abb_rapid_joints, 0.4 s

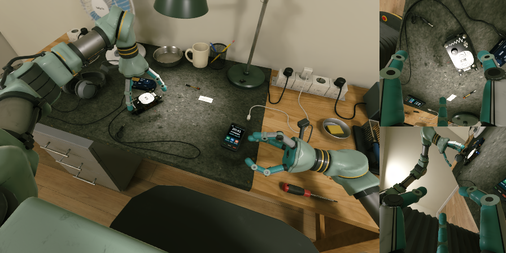R joints 28 36 -42 93 -66 69 -106, 438 -40 155, -6 100 0, 0 0 -100, 72, tips 0 -44 146, 38 22 146, -38 22 147. L joints 67 47 -59 73 -145 121 40, 557 375 121, -4 -9 -100, 49 86 -10, 142, tips 0 82 147, 71 -41 147, -71 -41 147. Torso joints 363. Camera 97 26 627, 58 20 -79, 33 -94 0
T_ROB_R: MoveAbsJ [28.4,36.2,-41.6,93.1,-65.7,68.9,-105.8], vmax, fine, tool0;
T_ROB_R: g_MoveTo 72.1;
T_ROB_R: Set_thumb [0.0,-44.0,146.5];
T_ROB_R: Set_index [38.2,22.1,146.5];
T_ROB_R: Set_middle [-38.1,21.8,146.6];
T_ROB_L: MoveAbsJ [66.7,46.9,-59.0,73.0,-145.1,121.1,40.1], vmax, fine, tool0;
T_ROB_L: g_MoveTo 142.1;
T_ROB_L: Set_thumb [0.0,82.0,146.6];
T_ROB_L: Set_index [71.1,-41.0,146.5];
T_ROB_L: Set_middle [-71.1,-41.0,146.5];
Set_torso [362.6];

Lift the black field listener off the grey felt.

T_ROB_R: MoveAbsJ [28.5,36.3,-41.6,93.2,-65.7,68.9,-105.7], vmax, fine, tool0;
T_ROB_R: g_MoveTo 72.2;
T_ROB_R: Set_thumb [0.0,-44.2,146.5];
T_ROB_R: Set_index [38.5,21.8,146.7];
T_ROB_R: Set_middle [-38.4,21.9,146.7];
T_ROB_L: MoveAbsJ [69.8,46.6,-65.1,73.2,-145.5,117.2,41.6], vmax, fine, tool0;
